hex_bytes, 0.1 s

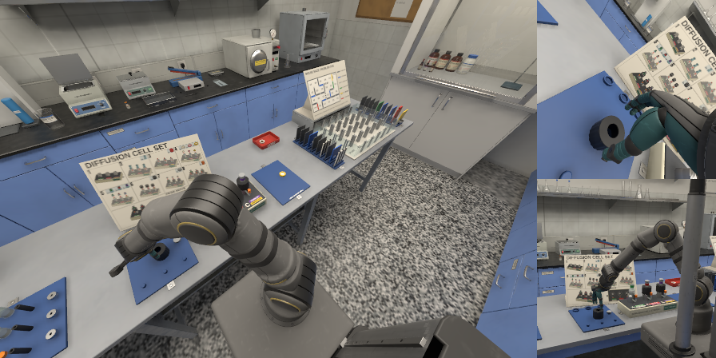R -404 621 256, 1 100 0, -65 1 76, 72, tips 13 -3 104, 18 81 105, 3 81 105. Base. Camera 697, 0 73 68, 100 0 0

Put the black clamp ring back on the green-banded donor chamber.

8008008008008008001BB800800800800800800800800800800800800
